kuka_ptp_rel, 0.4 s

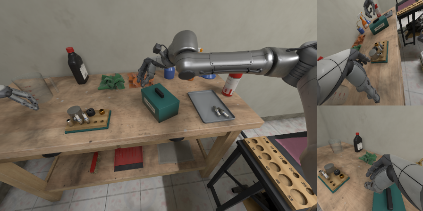R joints 85 59 -74 121 66 -46 86, 625 -5 348, -12 50 -86, 96 28 3, 15, tips 16 35 134, 25 66 135, 7 67 136, -11 44 71. L joints 23 93 -9 107 117 -69 -33, 539 475 302, 1 0 -100, -58 82 -1, 104, tips 9 10 133, 25 -112 135, 6 -113 135, -11 -113 131. Torso joints 663. Base. Head -8 42. Camera 138 -9 647, 73 -10 -67, -14 -99 0

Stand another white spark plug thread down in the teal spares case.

R: PTP_REL {A1 2.57, A2 7.51, A3 -1.98, A4 -0.91, A5 16.54, A6 2.56, A7 -29.27}
L: PTP_REL {A1 -0.03, A2 0.02, A3 0.03, A4 -0.04, A5 0.05, A6 -0.02, A7 -0.05}
